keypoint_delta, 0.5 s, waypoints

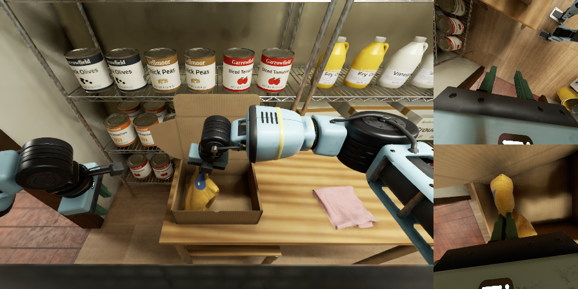R -46 458 348, -22 95 22, 97 23 -4, 5. L -311 436 220, -5 99 14, 20 15 -97, 39. Base. Head 0 44. Camera 1439, 0 69 72, 100 0 0

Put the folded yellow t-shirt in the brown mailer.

R586577503512503497503499500 B500500500 E500500
